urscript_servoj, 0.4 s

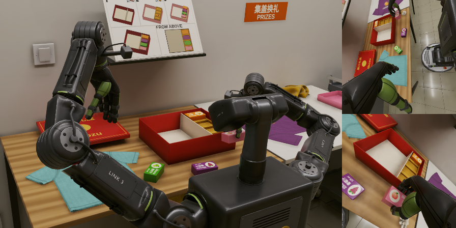R joints 103 61 -68 110 88 -101 46, 432 -268 118, -18 -1 -98, 98 5 -18, 43, tips 16 17 124, 21 75 126, 4 75 125, -13 75 122, -28 71 109. L joints 160 47 -111 80 137 -116 -14, 305 290 325, -24 33 -91, -52 75 41, 96, tips 15 12 123, 21 -106 124, 4 -106 125, -13 -107 122, -28 -104 102. Torso joints 243. Base. Camera -628 614 731, 80 -46 -37, -48 -87 4
servoj([1.7932, 1.0569, -1.1898, 1.9251, 1.5333, -1.7559, 0.7995]) # right
rq_move(141) # right
set_thumb([0.016, 0.017, 0.124]) # right
set_index([0.021, 0.075, 0.126]) # right
set_middle([0.004, 0.075, 0.125]) # right
set_ring([-0.013, 0.075, 0.122]) # right
set_little([-0.028, 0.071, 0.109]) # right
servoj([2.7869, 0.8245, -1.9447, 1.3883, 2.3963, -2.0238, -0.2519]) # left
rq_move(0) # left
set_thumb([0.015, 0.012, 0.123]) # left
set_index([0.021, -0.106, 0.124]) # left
set_middle([0.004, -0.106, 0.125]) # left
set_ring([-0.013, -0.107, 0.122]) # left
set_little([-0.028, -0.104, 0.102]) # left
set_torso([0.243])
set_base([0.000, 0.000, 0.0000])

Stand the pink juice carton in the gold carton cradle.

servoj([1.8504, 0.8923, -1.2491, 1.5792, 1.5323, -1.8218, 0.6617]) # right
rq_move(180) # right
set_thumb([0.015, 0.025, 0.123]) # right
set_index([0.021, 0.071, 0.125]) # right
set_middle([0.004, 0.072, 0.125]) # right
set_ring([-0.012, 0.073, 0.121]) # right
set_little([-0.028, 0.070, 0.109]) # right
servoj([2.7871, 0.8213, -1.9443, 1.3821, 2.3972, -2.0268, -0.2533]) # left
set_torso([0.242])
set_base([0.000, 0.000, 0.0001])
